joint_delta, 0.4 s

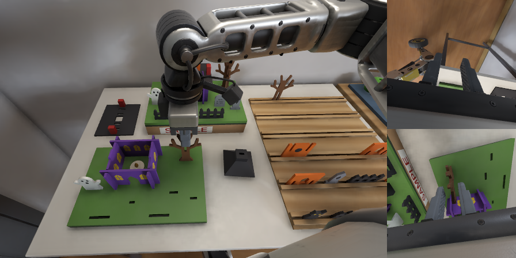R joints 93 32 -92 118 -88 88 11, 353 -77 122, 0 0 -100, -96 26 0, 24. L joints 117 89 -106 118 95 -99 -76, 331 401 167, 0 0 -100, 97 -26 0, 34. Torso joints 349. Base. Head -17 50. Camera 114 -22 438, 61 -19 -77, -29 -96 0

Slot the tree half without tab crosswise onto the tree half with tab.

R583564550479605567424500 L501499501500501498500500 T499 B500500500
